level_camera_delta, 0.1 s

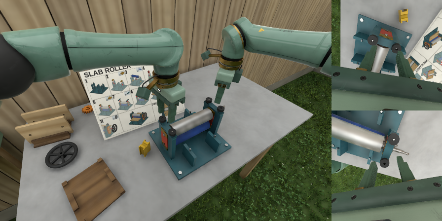R 199 347 450, 0 100 1, 45 -1 89, 44. L 2 346 353, 1 100 1, -60 0 80, 44. Base. Head -6 43. Camera 563, 0 68 73, 100 0 0

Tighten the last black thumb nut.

R503499495500446500500 L498500505499446499500 B500500500
